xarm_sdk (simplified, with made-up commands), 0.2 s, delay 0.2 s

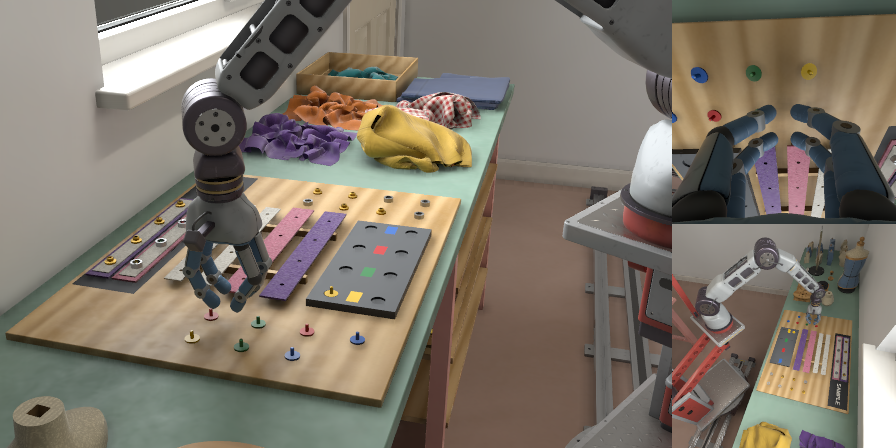R 755 -401 61, -7 -3 -100, 47 -88 0, 15, tips 18 -16 147, 18 15 146, -18 15 147, -18 -15 147. Base. Camera 1322 362 581, -65 -64 -41, -71 71 0
arm.set_servo_cartesian([755.0, -400.7, 60.5, -179.9, 4.3, 28.1])
arm.set_gripper_position(101)
arm.move_thumb(18.4, -15.7, 146.7)
arm.move_index(18.4, 15.3, 146.2)
arm.move_middle(-18.4, 15.3, 146.7)
arm.move_ring(-18.4, -15.3, 146.7)
base.move(0.0, 0.0, 0.0)

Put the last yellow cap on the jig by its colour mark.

arm.set_servo_cartesian([801.4, -414.2, 51.5, -180.2, 0.7, 28.1])
arm.move_thumb(18.3, -15.5, 146.7)
arm.move_index(18.4, 15.0, 146.3)
arm.move_middle(-18.4, 15.2, 146.5)
arm.move_ring(-18.4, -15.2, 146.5)
base.move(-0.1, 0.0, 0.0)
